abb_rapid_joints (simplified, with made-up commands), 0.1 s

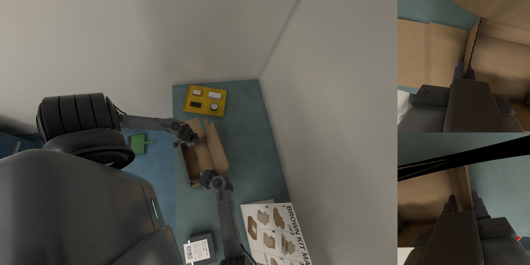R joints 27 -3 -86 59 -45 -51 132, 250 107 826, 0 7 -100, -13 -99 -7, 41. L joints -22 35 -16 90 -24 -40 44, 284 342 822, 24 -3 -97, -12 -99 0, 7. Torso joints 671. Base. Head 66 69. Camera 183 52 1778, 15 33 -93, 91 -41 0
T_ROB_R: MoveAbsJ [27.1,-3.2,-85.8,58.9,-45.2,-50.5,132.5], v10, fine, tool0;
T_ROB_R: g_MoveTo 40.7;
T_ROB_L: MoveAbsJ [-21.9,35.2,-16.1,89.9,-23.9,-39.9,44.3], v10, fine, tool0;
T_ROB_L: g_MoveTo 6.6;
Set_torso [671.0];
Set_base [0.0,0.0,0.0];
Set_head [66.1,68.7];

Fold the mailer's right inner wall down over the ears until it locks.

T_ROB_R: MoveAbsJ [26.8,-3.3,-85.3,58.5,-46.8,-52.7,133.2], v60, fine, tool0;
T_ROB_R: g_MoveTo 0.8;
T_ROB_L: MoveAbsJ [-21.4,34.7,-16.6,88.7,-23.4,-39.3,43.8], v50, fine, tool0;
T_ROB_L: g_MoveTo 0.2;
Set_base [-0.1,0.0,0.0];
Set_head [66.0,68.7];
